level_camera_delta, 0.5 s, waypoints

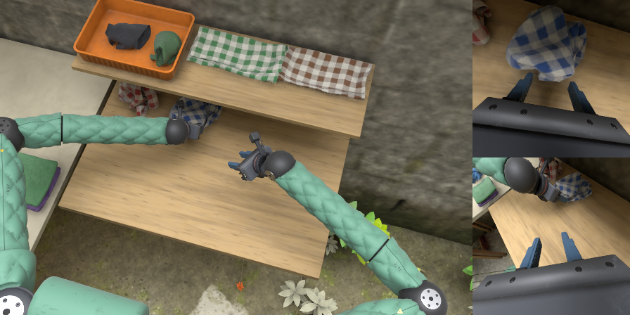R 13 1478 765, -55 70 46, 68 6 73, 40. L -153 1659 988, 16 81 56, 96 -1 -27, 70. Base. Camera 1705, 0 89 46, 100 -1 0

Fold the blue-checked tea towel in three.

R500500500 L508522521501500500500 B500500500
